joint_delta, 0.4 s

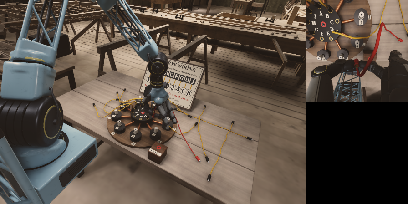R joints -27 37 -56 129 51 40 31, 524 -161 1054, 1 0 -100, -13 -99 0, 7, tips 0 -17 157, 30 103 173, 0 13 160, -30 95 176. Torso joints 644. Base. Camera -123 -454 1621, 75 35 -56, 46 -88 6

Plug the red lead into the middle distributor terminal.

R373539407441505599825493t500516491i500506496m500474482r500500500 B500500500
